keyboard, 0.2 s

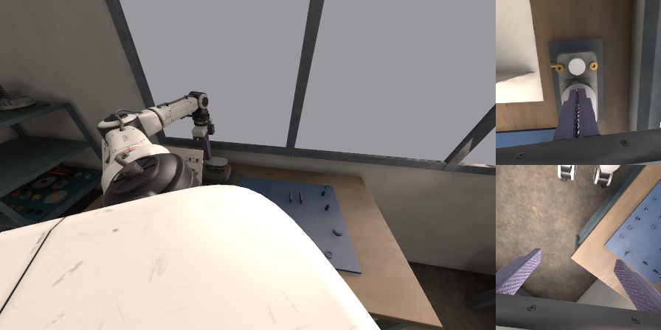R 347 164 46, 0 100 0, -34 0 94, 128. L -189 454 649, 0 100 0, 9 0 100, 3. Base. Head 70 38. Camera 587, 0 61 79, 100 0 0

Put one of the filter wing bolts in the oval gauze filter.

L> r1 e24 x3
